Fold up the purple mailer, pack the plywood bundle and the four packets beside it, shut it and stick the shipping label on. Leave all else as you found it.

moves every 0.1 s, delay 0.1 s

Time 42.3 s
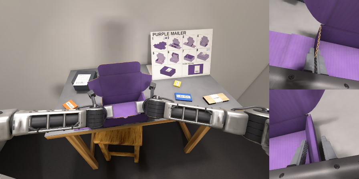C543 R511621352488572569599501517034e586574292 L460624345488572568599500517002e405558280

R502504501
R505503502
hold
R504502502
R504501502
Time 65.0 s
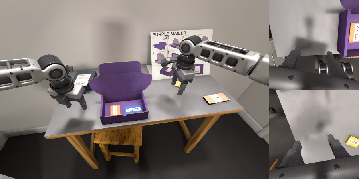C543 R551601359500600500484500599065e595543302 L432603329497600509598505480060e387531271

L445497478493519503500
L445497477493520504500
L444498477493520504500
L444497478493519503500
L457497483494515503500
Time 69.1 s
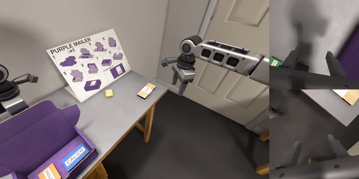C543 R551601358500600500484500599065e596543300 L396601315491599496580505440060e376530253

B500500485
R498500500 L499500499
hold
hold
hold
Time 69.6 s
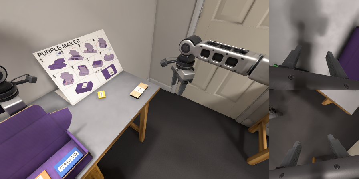C543 R551601358500600500484500599065e595543302 L396601315491599496580505440060e375530251

R515506504500511500508 L476499491499503501513
R530512508500522500500 L452499482498506501500
R536514509500526500500 L444499478497508501500
R535513509501527500500 L445498479497508501500
R536514509501527500500 L444498479497507501500
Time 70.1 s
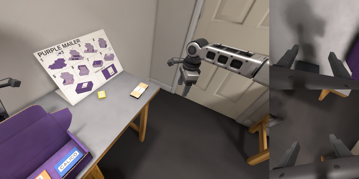C543 R563606362500600500516500599073e598545299 L376600307489599494574504432073e372531240

R533513508500524500500 L444499479497507501500
R520508505500515499500 L445499479497508502500
L445500479497508502500
L446505480498508502500
R500500500 L448512481498507502500e500500500
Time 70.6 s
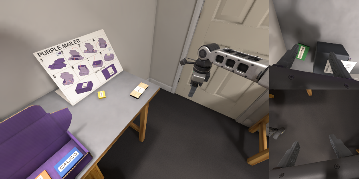C543 R574610364500600500544500590073e599546297 L346600296486598490563501423073e370532232

L451522482497507501500e501502508
L457527484498506501500e502506512
L474518491499504502500
L492506498
hold
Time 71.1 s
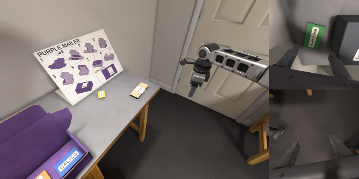C543 R574610364501600500543499590073e600546297 L325610288483598488555500417073e371533236

hold
hold
L500500500
L499512500
L496535502500501500500
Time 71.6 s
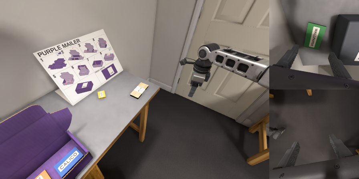C543 R574610365501600500543500590073e599546298 L325612288482598488555500417073e371534237

L495544502
L496536502
L498521501
L500508500
hold
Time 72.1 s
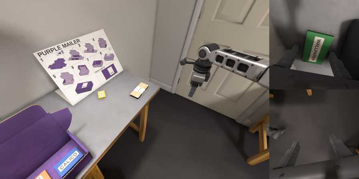C543 R574610364501600500543500590073e599546297 L324627289482598488554500416073e374541245

hold
L500500500
L500500500500500500460
L500500500500500500460
L500500500500500500460
L500500500500500500490
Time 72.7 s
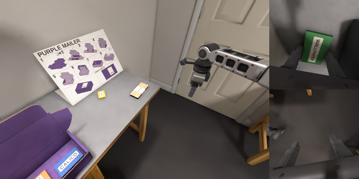C543 R574610364501600500543500590073e599546297 L324627289482598488554500416053e374541245

L500486501500500500490
L501462502500500500490
L507449508
L518453519
L531462522e498484496
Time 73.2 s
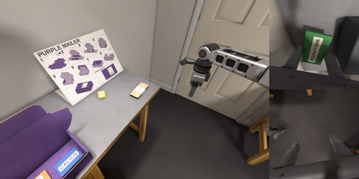C543 R574610365501600500543499590073e599546298 L326611292482598489554501416053e372534239

L544468515e497486489
L552472506500500499500e497491483
L555475502e499495484
L556477499e499496487
L557479495e499497489
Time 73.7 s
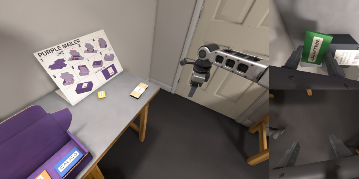C543 R574610364501600500543500590073e599546297 L352595297482598489554501416053e370529232

L558481490e499497491
L558483487
L545488488499500499500
L522495494
hold
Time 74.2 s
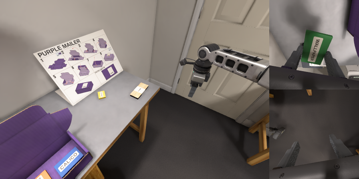C543 R574611365500600500543500590073e599546297 L379586292482598489554501416053e370529228

hold
hold
B500500503
L500500500 B500500511
B500500522
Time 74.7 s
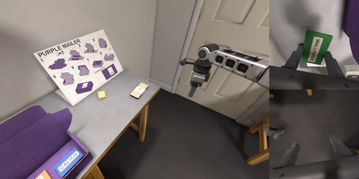C543 R574611364501600500543500590073e599546298 L379586292483598489554500416053e370528227

R499500500 B500500533
L499500499 B500500543
R499500501 B500500553
B500500561
R499499500 B500500567
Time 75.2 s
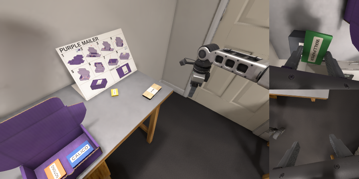C543 R574611365500600500543500590073e597546300 L379586292483598489554500416053e370529225

R499499500 L500500499 B500500572
B500500576
B500500577
B500500577
R500500500 B500500575
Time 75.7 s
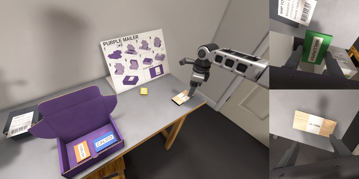C543 R574610365501600500543500590073e596546301 L379586291483598489554500416053e370529224

B500500571
B500500565
B500500558
B500500549
R501500500 B500500540
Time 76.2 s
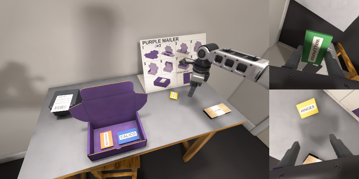C543 R574610365501600500543500590073e598546299 L379586291483598489554500416053e370529226

L500500501 B500500530
R501500499 B500500519
L501500501
R502501499
hold
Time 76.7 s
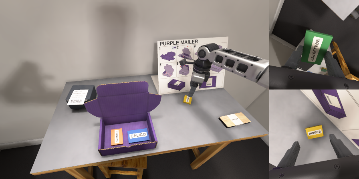C543 R574610365501600500543500590073e599546297 L379586292483598489554500416053e370529228

R500500500
L500500500
hold
hold
R500523499 L525506503500503500500
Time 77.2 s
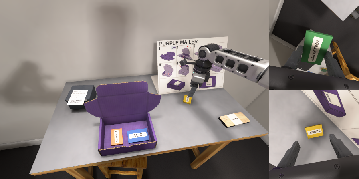C543 R574611364501600500543500590073e599546297 L379586292483598489554500416053e370529228

R500545499 L550512505500506500500
R500545499499499501500 L559514506500507500500
R500529500 L558514506500507500500
R499514500 L558514505500507499500e511500541
L559514506500507499500e514499544
